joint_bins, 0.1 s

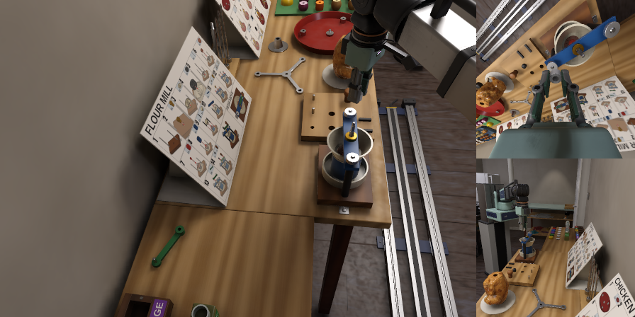R joints 26 98 89 89 0 -97 155, 620 -276 243, 0 0 -100, 1 100 0, 20. Torso joints 695. Camera 377 333 779, 48 -44 -76, -76 -64 -11

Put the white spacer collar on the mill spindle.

126 127 124 124 128 129 131 28 128
